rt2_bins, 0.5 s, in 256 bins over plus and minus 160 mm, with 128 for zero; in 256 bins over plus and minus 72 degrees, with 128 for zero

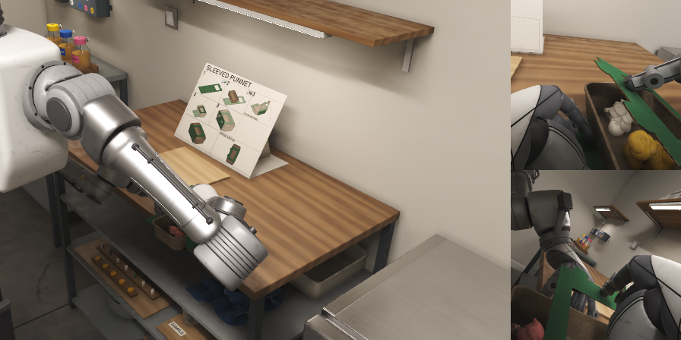R 439 -202 76, 28 46 -84, 43 73 53, 74, tips 9 -10 133, 16 113 134, 7 47 80, -11 44 71. L 463 -133 11, -13 -67 -73, -98 17 1, 29, tips 14 -19 123, 17 -82 123, 7 -47 80, -11 -44 71. Base. Camera -560 -1036 903, 74 48 -47, 57 -82 6

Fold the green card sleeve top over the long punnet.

0 128 133 111 114 137 133 75 128 128 128 128 127 129 128 128 128 128 128 128 128 128 129 128 128 128 183 128 128 128 128 128 128 128 128 128 128 128 128 128 128 128
